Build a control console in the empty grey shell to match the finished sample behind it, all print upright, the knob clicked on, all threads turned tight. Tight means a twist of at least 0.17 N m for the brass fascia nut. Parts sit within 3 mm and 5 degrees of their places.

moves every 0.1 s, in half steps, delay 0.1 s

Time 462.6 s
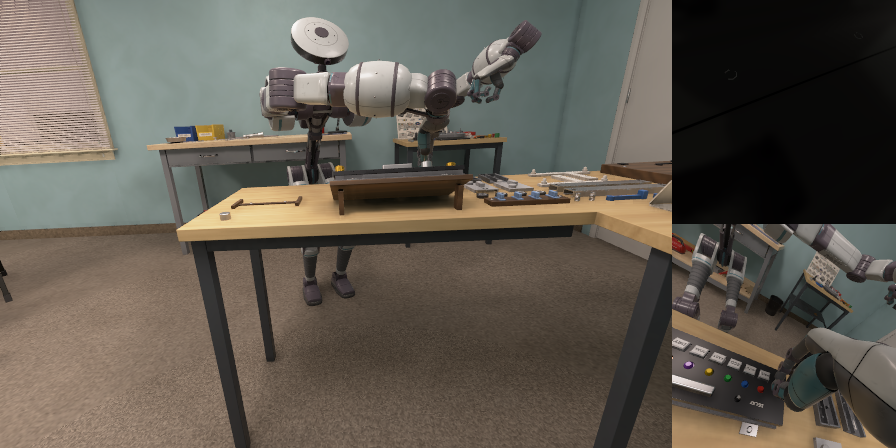C518 R569537502501600505519495598009t528546651i534575655m509576653e463473502 L646487580500600500600500499004t525459634i526425635m509446593e646471673

R507486496499486498500t495492501
R507488496500490500500t498498500
R502494496500494500500
hold
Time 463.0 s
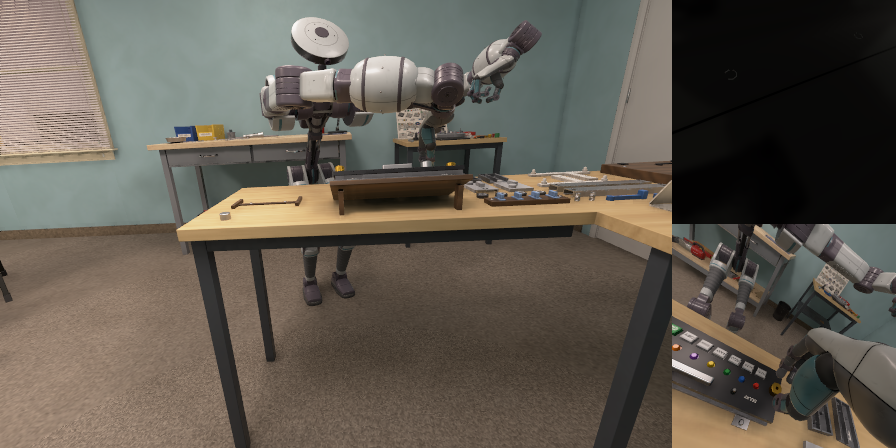C518 R570534501502600505509495599028t521534653i534581655m509582655e467472503 L646487580500600500600500499004t525459634i526425635m509446593e646471674

Rt500501500
hold
hold
R498508504t500501500i500498500m500499500
R494516506t501506499i500496499m500497499
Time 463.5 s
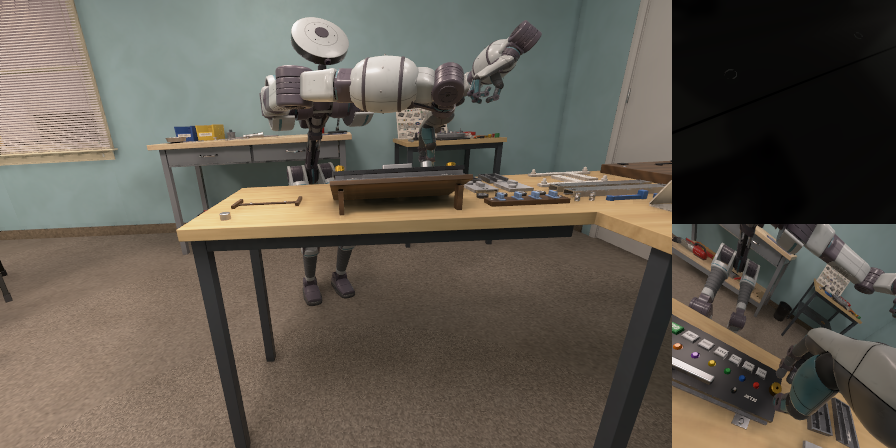C518 R570534501502600505509495599027t521535653i534581655m509582655e467472503 L646487580500600500600500499004t525459634i526425635m509446593e646471674

R496524505499498503500t500501500i500498500m500499500
R498526501m500499500
R501524502i500501500
R500516500t500499500
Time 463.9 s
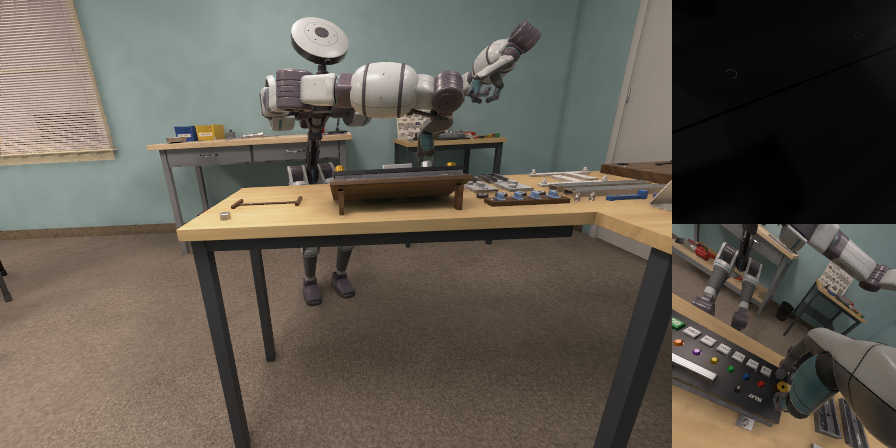C518 R569539501501600505508495600023t521537653i534579655m509580655e467474503 L646487580500600500600500499004t525459634i526425635m509446593e646471674

R500508500
hold
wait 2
Rt500503500i500497500m500496500
Rt500504500i500495500m500495500
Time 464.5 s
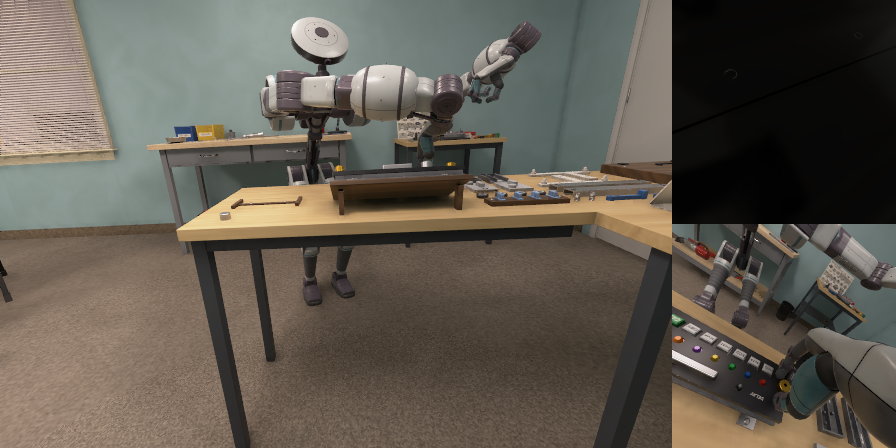C518 R569540501501600504508496600023t521536653i534579655m509580654e467475503 L646487580500600500600500499004t525459634i526425635m509446593e646471674

Rm500495500
Rt500504500i500495500m500495500
Rt500499500i500495500m500495500
Ri500497500m500500499
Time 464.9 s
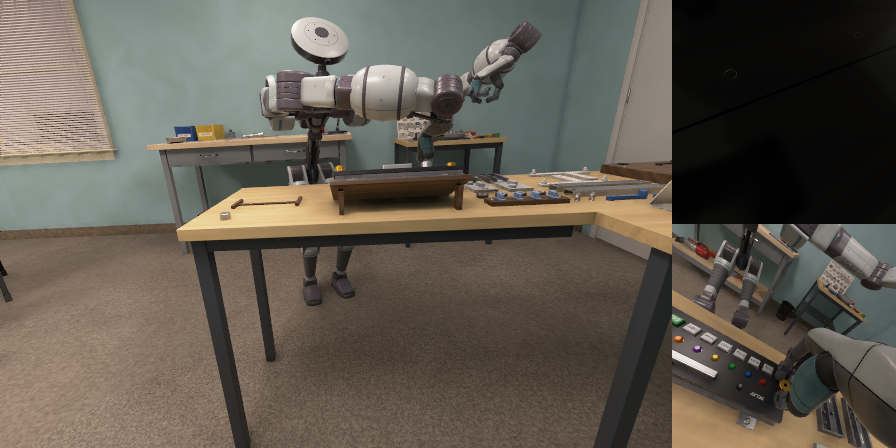C518 R569540501501600504508496600016t521539653i534575655m509575655e467475503 L646487580500600500600500499004t525459634i526425635m509446593e646471674

Rt501511497i499495498m500495497
Rt502524492i498491496m499490495
Rt504533487i497486494m499485493
Rt503530488
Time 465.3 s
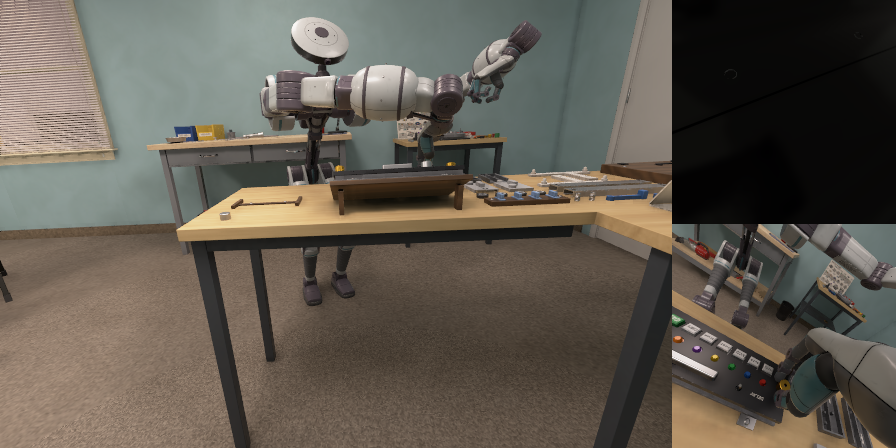C518 R569540501501600504508496600012t522541653i534572654m509573654e467475503 L646487580500600500600500499004t525459634i526425635m509446593e646471674

Rm499485493
hold
hold
R500500500500506500500e496490498
R500500500500512500500e490492495
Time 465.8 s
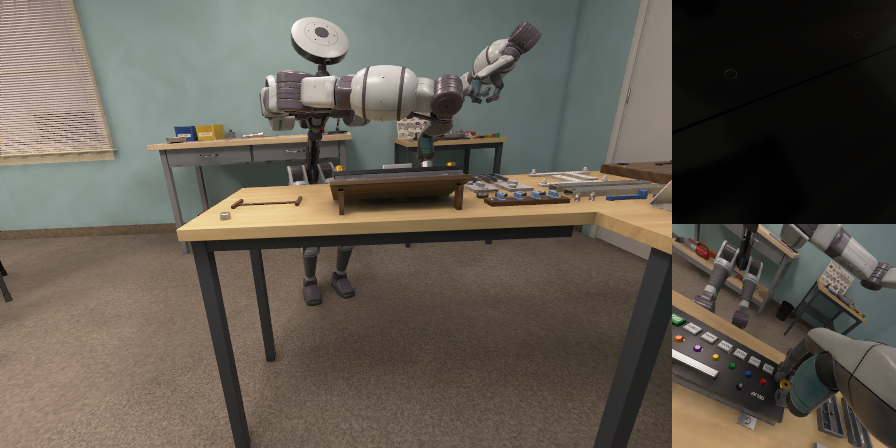C518 R569541501501600505508495600010t521542652i534572654m509573654e467475503 L646487580500600500600500499004t525459634i526425635m509446593e646471674

R500500500500518500500
R500500500500522500500
R500500500500524500500
R500500500500524500500
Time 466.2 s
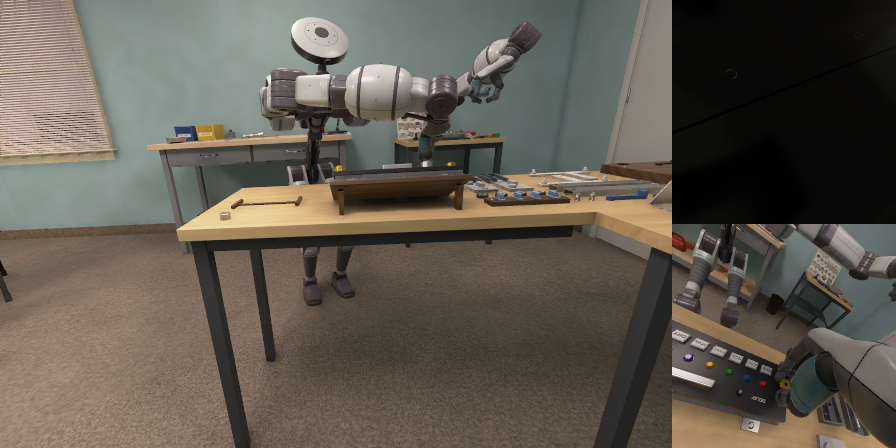C518 R569540501501600504522496597010t520542652i534572654m509573654e464474502 L646487580500600500600500499004t525459634i526425635m509446593e646471674

R500500500500524500500
R500500500500522500500t507529489i497486494
R500500500502522499500
R500500500502524499500
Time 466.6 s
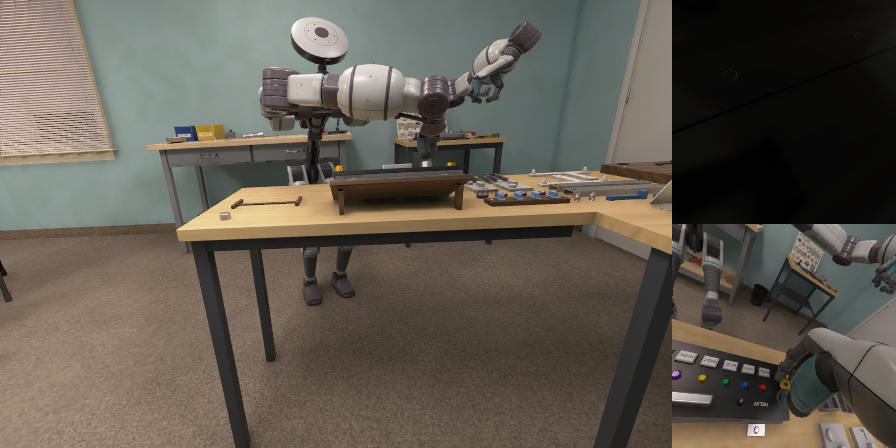C518 R569541501501600504538496592009t518542652i534572654m509573654e458473500 L646487580500600500600500499004t525459634i526425635m509446593e646471674

R500500500499524498500
R500500500499522498500
R500498500502518499500t511529489
R500498500502512499500
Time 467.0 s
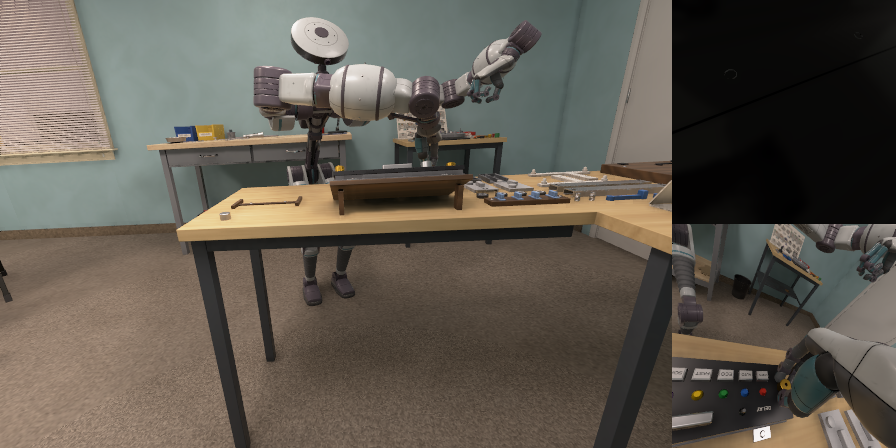C518 R569541501502600504553496585009t516542652i534571653m509573654e452472499 L646487580500600500600500499004t525459634i526425635m509446593e646471674

R502500499500508500500
R502500499500508500500
R502500499500510500500t513529489i497487495m499484493
R502500499500510500500
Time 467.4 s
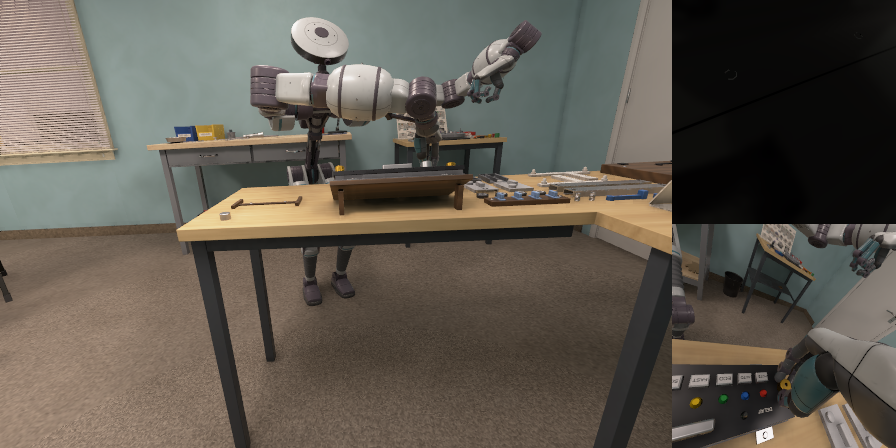C518 R569541501502600504558496581010t516542652i534571653m509574654e449472498 L646487580500600500600500499004t525459634i526425635m509446593e646471674

R502500499499508498500
R502500499500498500500
hold
Rm498483491
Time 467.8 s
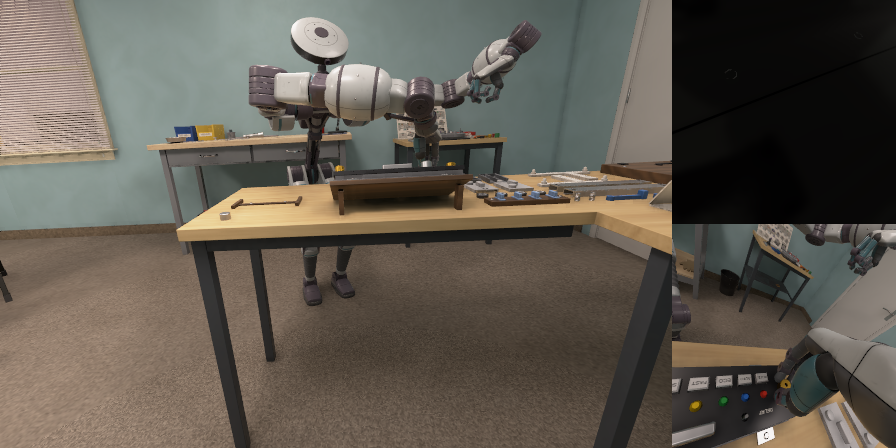C518 R569541502502600504559496581010t522542652i534571653m510574655e448472498 L646487580500600500600500499004t525459634i526425635m509446593e646471674

hold
hold
R502500499500508500500
R500500500500514500500
R500500500500514500500
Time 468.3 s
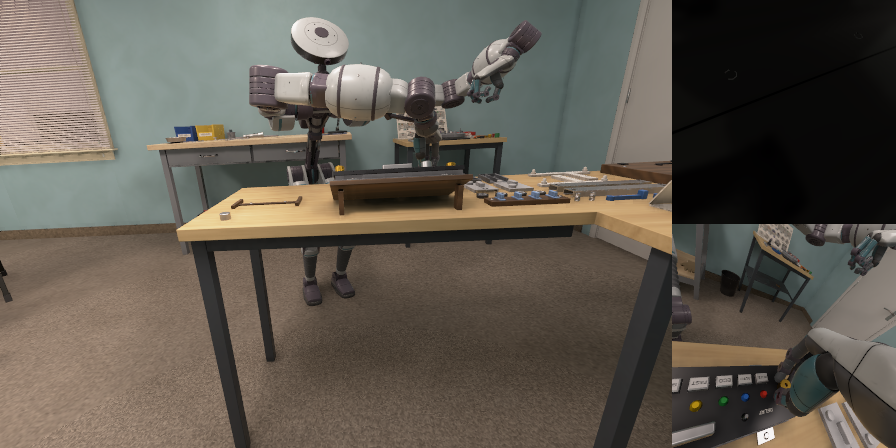C518 R569541502502600504560496580010t522542652i534570653m509574654e448471498 L646487580500600500600500499004t525459634i526425635m509446593e646471674

R502500499500514500500
R502500499500512500500
hold
R500500500500498500500
